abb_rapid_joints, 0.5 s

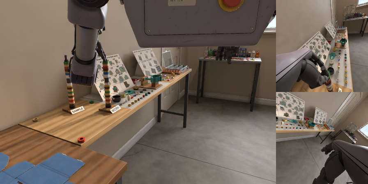R joints -39 132 134 17 -36 119, 466 -289 305, 0 0 -100, 100 0 0, 96, tips 15 -12 123, 26 105 124, 5 106 125, -16 106 122, -40 102 103. L joints 33 17 100 28 -92 26, 616 311 300, 4 -38 -93, -98 -18 4, 8, tips 14 -28 124, 21 -57 124, 5 -45 63, -12 -43 56, -28 -40 51. Torso joints 518. Base. Camera -470 116 445, 95 1 -30, 0 -100 -2
T_ROB_R: MoveAbsJ [-39.2,132.2,133.9,17.5,-35.8,118.7], vmax, fine, tool0;
T_ROB_R: g_MoveTo 96.0;
T_ROB_R: Set_thumb [15.0,-12.0,123.1];
T_ROB_R: Set_index [25.9,105.4,124.4];
T_ROB_R: Set_middle [5.0,106.3,125.3];
T_ROB_R: Set_ring [-16.1,106.2,121.7];
T_ROB_R: Set_little [-39.7,102.0,103.2];
T_ROB_L: MoveAbsJ [32.7,16.9,99.8,27.7,-92.3,25.6], vmax, fine, tool0;
T_ROB_L: g_MoveTo 7.9;
T_ROB_L: Set_thumb [14.3,-28.2,124.5];
T_ROB_L: Set_index [21.4,-57.5,124.3];
T_ROB_L: Set_middle [5.0,-44.8,62.9];
T_ROB_L: Set_ring [-11.8,-42.8,56.0];
T_ROB_L: Set_little [-27.7,-40.1,51.0];
Set_torso [518.2];
Set_base [0.0,0.0,0.0];

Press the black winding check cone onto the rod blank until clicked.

T_ROB_R: MoveAbsJ [-39.1,132.2,134.0,17.6,-35.8,118.6], vmax, fine, tool0;
T_ROB_L: MoveAbsJ [33.6,16.9,100.1,27.8,-93.9,25.9], vmax, fine, tool0;
T_ROB_L: g_MoveTo 0.0;
T_ROB_L: Set_thumb [16.7,-49.2,118.7];
T_ROB_L: Set_index [20.0,-42.1,118.6];
T_ROB_L: Set_middle [5.0,-44.9,62.9];
T_ROB_L: Set_ring [-11.7,-42.8,55.9];
T_ROB_L: Set_little [-27.5,-40.2,50.9];
Set_base [-0.1,0.0,0.0];
